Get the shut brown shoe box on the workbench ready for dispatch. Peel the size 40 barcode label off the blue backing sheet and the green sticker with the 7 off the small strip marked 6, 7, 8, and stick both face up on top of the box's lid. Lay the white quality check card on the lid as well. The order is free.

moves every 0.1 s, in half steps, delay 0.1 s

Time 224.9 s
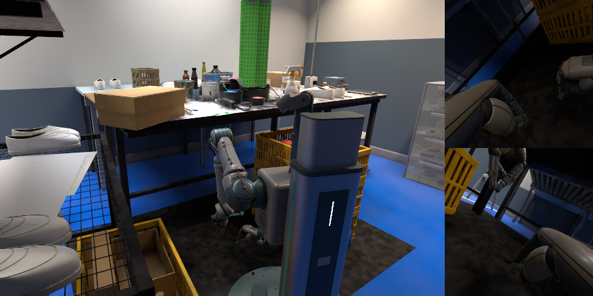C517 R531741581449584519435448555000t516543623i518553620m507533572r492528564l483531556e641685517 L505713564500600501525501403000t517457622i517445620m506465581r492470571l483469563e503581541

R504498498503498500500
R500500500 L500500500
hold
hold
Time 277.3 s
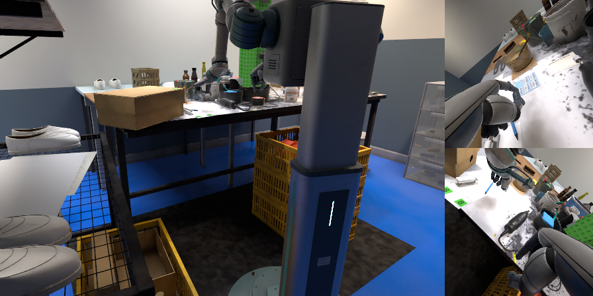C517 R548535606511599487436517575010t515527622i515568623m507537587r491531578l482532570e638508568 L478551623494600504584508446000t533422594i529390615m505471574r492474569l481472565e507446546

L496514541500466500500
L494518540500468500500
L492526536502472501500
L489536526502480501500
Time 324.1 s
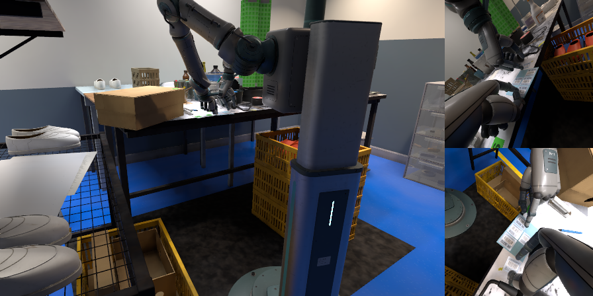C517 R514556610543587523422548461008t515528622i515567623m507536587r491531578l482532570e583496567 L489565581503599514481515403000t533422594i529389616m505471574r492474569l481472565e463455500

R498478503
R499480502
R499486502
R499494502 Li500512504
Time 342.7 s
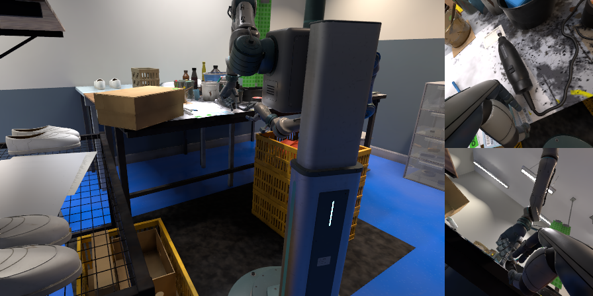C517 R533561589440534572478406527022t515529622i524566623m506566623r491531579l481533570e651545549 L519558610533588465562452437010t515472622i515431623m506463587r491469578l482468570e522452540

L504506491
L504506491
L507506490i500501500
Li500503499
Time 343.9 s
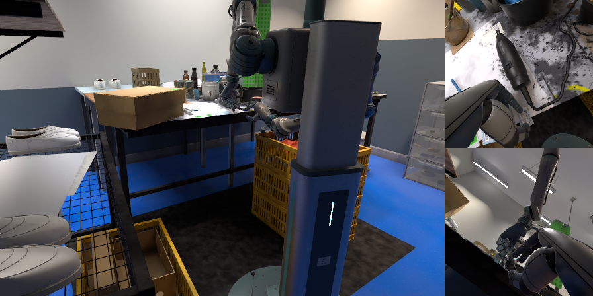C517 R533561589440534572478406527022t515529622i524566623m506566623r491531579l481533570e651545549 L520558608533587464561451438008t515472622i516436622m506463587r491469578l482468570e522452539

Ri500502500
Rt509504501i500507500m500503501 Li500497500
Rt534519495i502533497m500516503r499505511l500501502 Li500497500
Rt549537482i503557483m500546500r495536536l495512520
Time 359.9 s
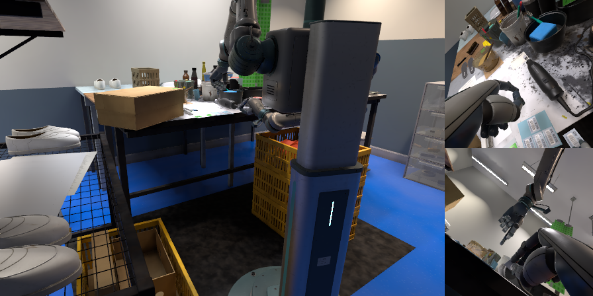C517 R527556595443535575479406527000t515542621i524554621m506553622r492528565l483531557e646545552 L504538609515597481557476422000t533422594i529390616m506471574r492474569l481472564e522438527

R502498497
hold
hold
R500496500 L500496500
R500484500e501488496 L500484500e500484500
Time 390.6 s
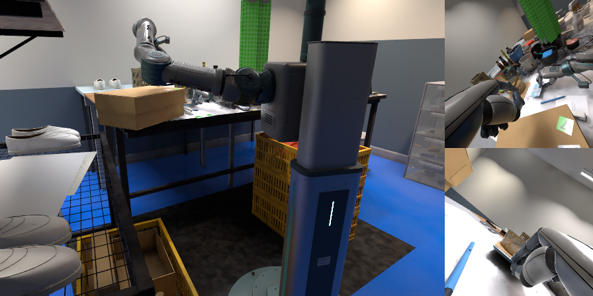C517 R464558637449572547447431549000t516542621i523555621m508554623r492529564l483531556e575534558 L435513585509598515488516402000t533422594i529390616m506471574r492474569l481472564e450504479

R500506500t502523488i499494498m497488494
R500510500t504531482i498490497m497484491
R502512501t504532480i498489496m498483490
R500512503t504526486i499491497m500486493
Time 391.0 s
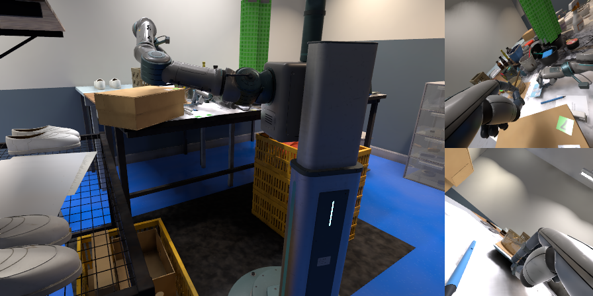C517 R463559637449572547447430549000t515543621i522555621m505554622r492529564l483531556e575535558 L435513585509598515488516402000t533422594i529390616m506471574r492474569l481472564e450504479

Rt501509496i500497499m500495498r500500499
Rt501499500i500502500m501501500r500500499
Rt501497499i500504501m503504500r499500500
Rt500496499i500506501m501506500r499500500
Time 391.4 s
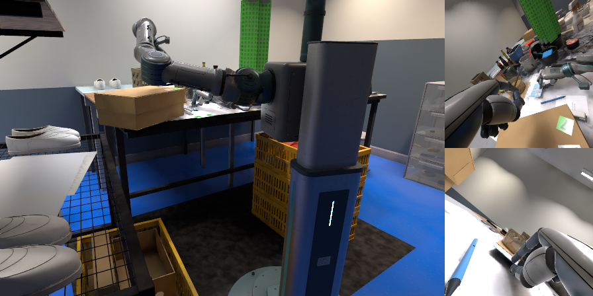C517 R464560637449572547447431549001t515540622i522556621m505555622r492529564l483531556e574535558 L435513585509598515488516402000t533422594i529390616m506471574r492474569l481472564e450504479

Rt500492500i501508502m501508501r500500505l500499505
Rt499491501m501507501r500501510l500500509
Rt499490501i501501500m501504500l500500507
R501502498t499490502m501500500l500502509
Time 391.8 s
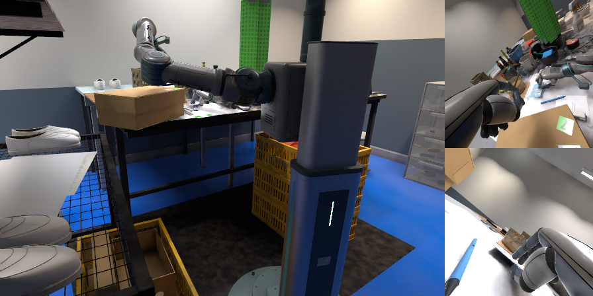C517 R464560637449572547447431549012t515537620i523564623m506564623r492529573l483530563e574535558 L435513585509598515488516402000t533422594i529390616m506471574r492474569l481472564e450504479

R504502498t500490502m500499500r499501503
R506504495t500490503m500499500r499501503l499502506
R510504493r499501503l500501502
R513502489t499489503l500501502
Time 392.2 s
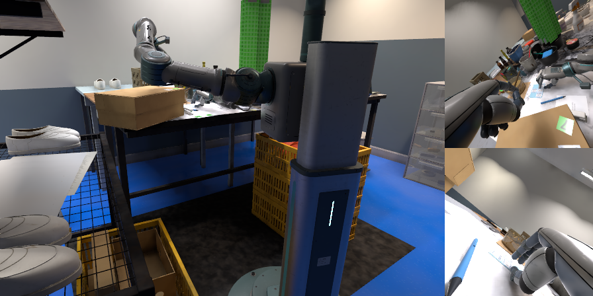C517 R465559636449572547447431549012t516535620i524562623m506563623r491531577l482532569e578537560 L435513585509598515488516402000t533422594i529390616m506471574r492474569l481472564e450504479

R516502487t499489503
R519502484
R520500482t499489503l500500501
R519498484
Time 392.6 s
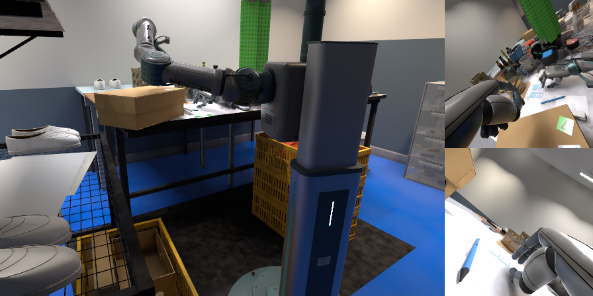C517 R468559633449572547447431549015t515533621i524562623m506563623r491531578l482532570e584540563 L435513585509598515488516402000t533422594i529390616m506471574r492474569l481472564e450504479

R511500491
Rt499492502
hold
Rt499493502
R500502500
R500494500t499494501e502486504 L499490502e500488500
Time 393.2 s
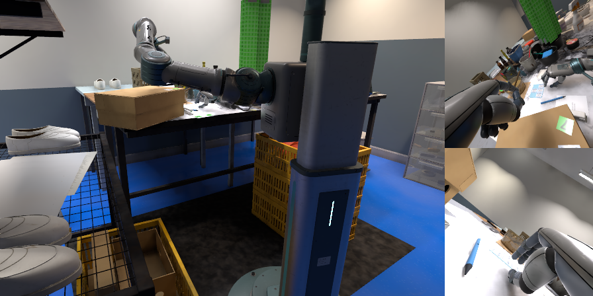C517 R470558631449572547447431549017t515531623i524562623m506563623r491531579l481532570e589542566 L435513585509598515488516402000t533422594i529390616m506471574r492474569l481472564e450504479

R500478500e500470503 L499474502e500472500
R500460500t499496500e502458501 L500460500e500460500
R501448498t501504499e500452503 L501450498e500456503
R501450498t501507499e500454503 L501450498e500456503
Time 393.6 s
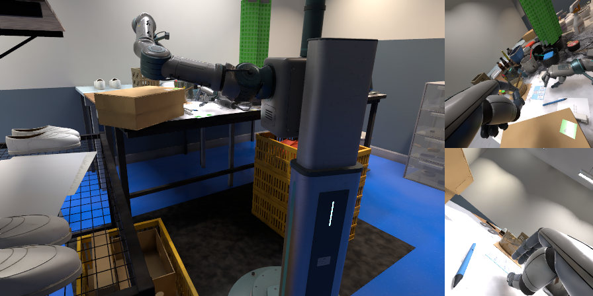C517 R470552631449572547447431549022t514525623i524562623m506563623r491531579l481532570e589534566 L435506585509598515488516402000t533422594i529390616m506471574r492474569l481472564e450496480

R500452500e500454500 L500454500e502454501
R499456502t500504499e500456500 L499456502e500454500
R500462500e498460499 L500462500e500460500
R500478500e498472496 L500478500e498472496
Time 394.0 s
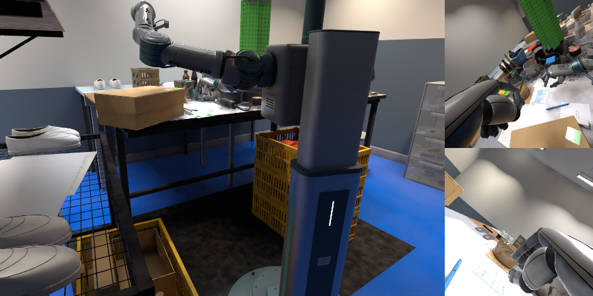C517 R470542631449572547447431549015t515532622i524562623m506563623r491531579l481532570e589524566 L435496585509598515488516402000t533422594i529390616m506471574r492474569l481472564e450487480

hold
hold
hold
R500498500
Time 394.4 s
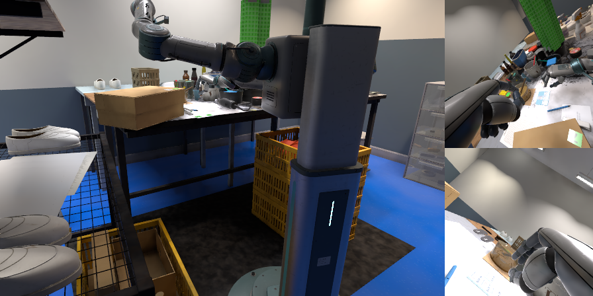C517 R470540631449572547447431549015t515533622i524562623m506563623r491531579l481532570e589523566 L435495586509598515488516402000t533422594i529390616m506471574r492474569l481472564e450485479

hold
R509498494t500499500i500501500m500501500
R528496485502502501500
R553494474503506502500t500498500i500503500m500502500
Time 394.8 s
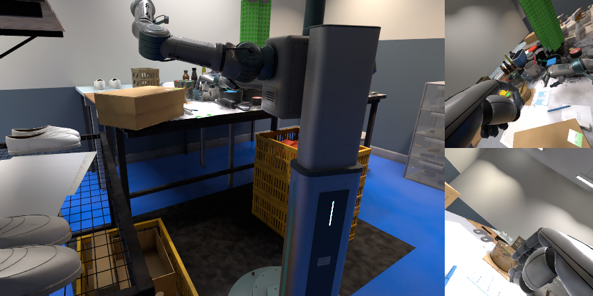C517 R472540630449572547447431549015t515532622i524562623m506563623r491531579l481532570e593524567 L435494585509598515488516402000t533422594i529390616m506471574r492474569l481472564e450485480

R577490461503508502500e589532519
R592490453503508502500t500497500i500503500m500503500e602532516 L507504507
R596490451503508502500m500502500e602526508 L515512523499498502500
R597490449503508502500t500497500i500503500m500503500e599522502 L528520544499494502500
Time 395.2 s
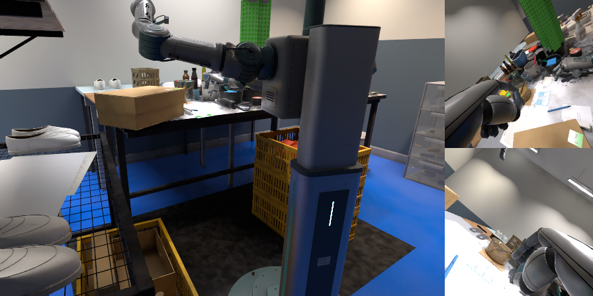C517 R486538623450570551451429550020t515531622i524565623m506565623r491531579l481532570e608529570 L435495586509598515488516402000t533422594i529390616m506471574r492474569l481472564e450485480

R596492451503508502500e594516495 L540530565499492504500
R597494456503508502500t500497500i500503500m500503500e590512490 L546536577499492504500
R600498463505508503500e590512483 L549538579499490504500
R604504471507510505500m500501500e595512474 L551540580499490504500
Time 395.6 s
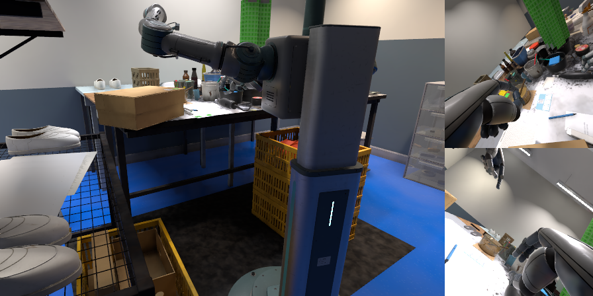C517 R510535612452567557456426550026t515527622i524569623m506569623r491531579l481532570e634534568 L444502601506599514494515401000t533422595i529390616m506471574r492474569l481472564e452480490

R606512482508512506500e593512465 L551538580501490506500
R606516492510514507500e591510459 L548538581501490506500
R607520497510514507500e591504451 L548542578500490503500
R606520499511514505500e589494448 L547548575500492503500
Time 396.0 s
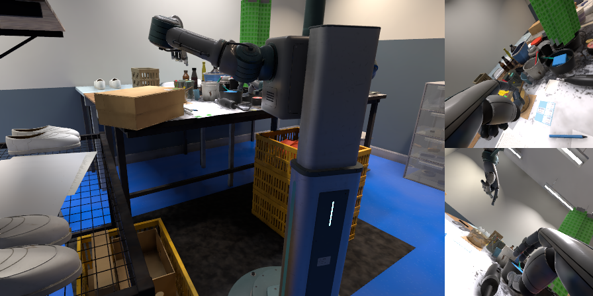C517 R531537608454561564464421549028t515526622i524569623m506569623r491531579l481532570e650536562 L454509616502599514500514401000t533422595i529390616m506471574r492474569l481472564e455476500

R606522499513514506500e585486445 L546556570500494503500
R606522499513514506500e581478445 L544564563500494503500
R606522499511514508500e574472444 L543572557502494501500
R595518501510512507500e562468451 L543576553503494500500
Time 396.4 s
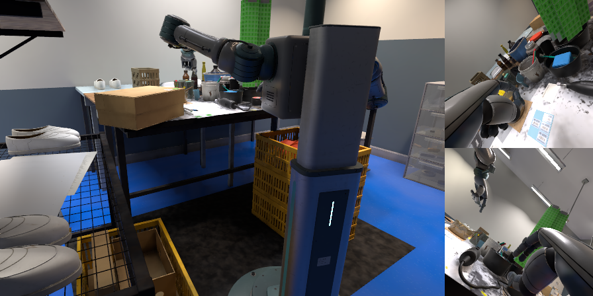C517 R557542608459552575474415545028t515526622i524569623m506569623r491531579l481532570e672531547 L465523633500599513505513401000t533422595i529390616m506471574r492474569l481472564e463475517

R576516500509510504500 L543580550
R549510500506506502500 L540578551502496501500
R522506501 L540578551502496501500
L538580547502496501500
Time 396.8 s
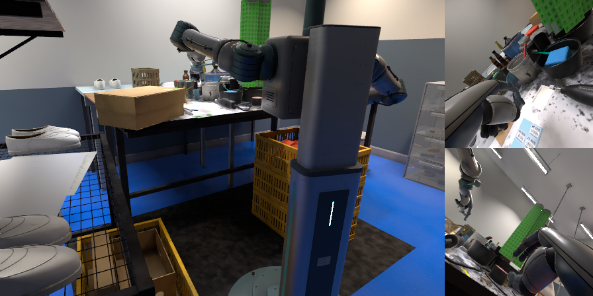C517 R571544608461547579479412542028t514526622i524569623m506569623r491531579l481532570e679526542 L475540644499599513508513401000t533422595i529390616m506471574r492474569l481472564e471480530

L533586543502496501500
L524580532502496501500
L513564516e520538524
L504544505
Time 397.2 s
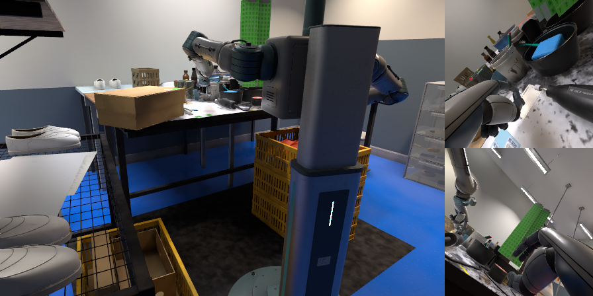C517 R571545608462547579479412542028t514526622i524569623m506569623r491531579l481532570e679526542 L482558652499599514510514401000t533422595i529390616m506471574r492474569l481472564e479489539

L497520500
hold
hold
hold
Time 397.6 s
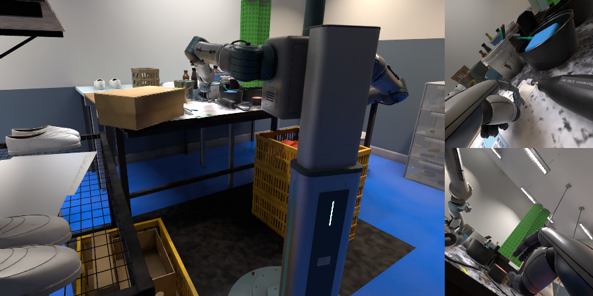C517 R571545608462547579479412542028t514526622i524569623m506569623r491531579l481532570e679526542 L482562652498599514510514402000t533422595i529390616m506471574r492474569l481472564e479490539

hold
L500502500
L500506500
L499510502
L499512502
L499512502
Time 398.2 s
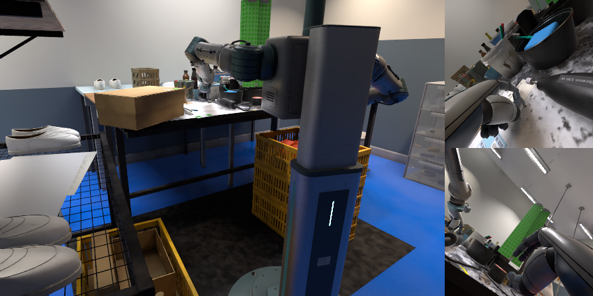C517 R571545608462547579479412542028t514526622i524569623m506569623r491531579l481532570e679526542 L481563653498599514510514402000t533422595i529390616m506471574r492474569l481472564e480492540

L499510502
L500500500
hold
Li499501500
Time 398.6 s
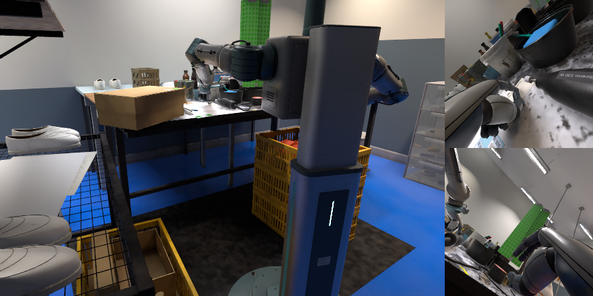C517 R571545608462547580479412542028t514526622i524569623m506569623r491531579l481532570e679526542 L481564653498599515510515402000t533422595i529389615m506471574r492474569l481472564e480492540

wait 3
Li500502501
hold
hold
L500502500
L500504500
L500506500
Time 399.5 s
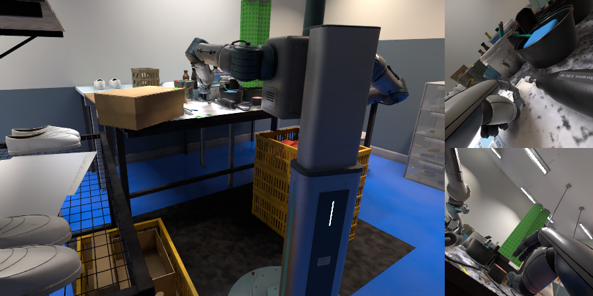C517 R571545608462547579479412542028t514526622i524569623m506569623r491531579l481532570e679526542 L481564653498599514510514402000t533422595i529390615m506471574r492474569l481472564e480492540

L498506499
L497504498
L493504495
L490506493i500502501
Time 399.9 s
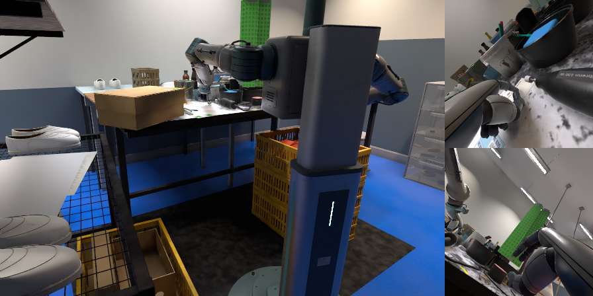C517 R571545608462547580479412542028t514526622i524569623m506569623r491531579l481532570e679526542 L481564653498599515510515402000t533422595i529389615m506471574r492474569l481472564e480492540

L487504491
L485504490i499503502
L483504490
L484506491i499504502
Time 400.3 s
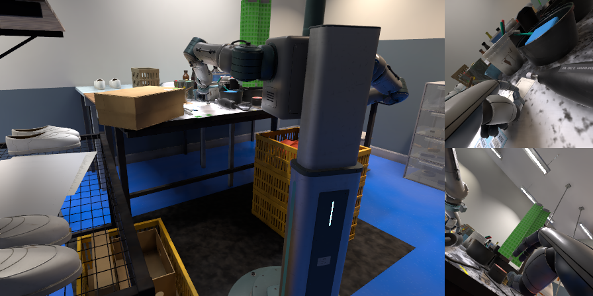C517 R571545608462547579479412542028t515526622i524569623m506569623r491531579l481532570e679526542 L479564651498599515510515402000t533422595i530388615m506471574r492474569l481472564e477491538

L487506491i498504502
L489506492
L490506493i498505502
L493506495
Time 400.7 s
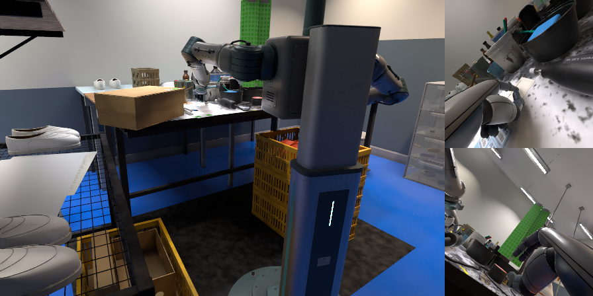C517 R571545608462547580479412542028t515526622i524569623m506569623r491531579l481532570e679526542 L476564649498599515510515402000t533422595i530387615m506471574r492474569l481472564e476491537

hold
hold
hold
L499506494
L501506491
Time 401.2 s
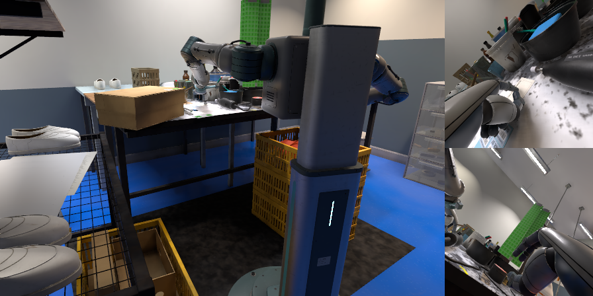C517 R571545608462547580479412542028t514526622i524569623m506569623r491531579l481532570e679526542 L476564649498599515510515402000t533422595i529388615m506471574r492474569l481472564e475491536

L504504483i498505502
L507504476
L512506469i499506502
L517506463i500507502
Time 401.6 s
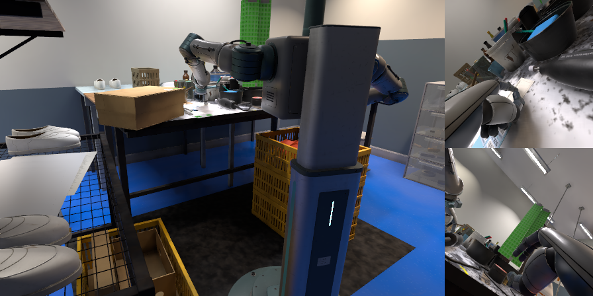C517 R571545608462547579479412542028t514526622i524569623m506569623r491531579l481532570e679526542 L477564645498599515510515402000t533422595i528388615m506471574r492474569l481472564e474486534

L519504459
L522504459
L523506460i501506502
L526506460i501505502
